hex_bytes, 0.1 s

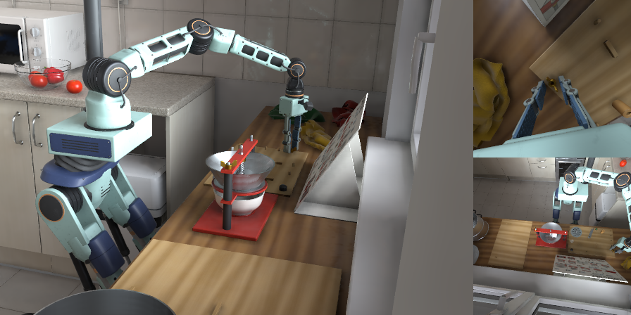R 219 630 1868, 1 100 1, -68 1 -73, 34. Base. Camera 663, 1 34 94, 100 -3 0

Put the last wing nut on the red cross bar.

800800800800800800ECA800800800
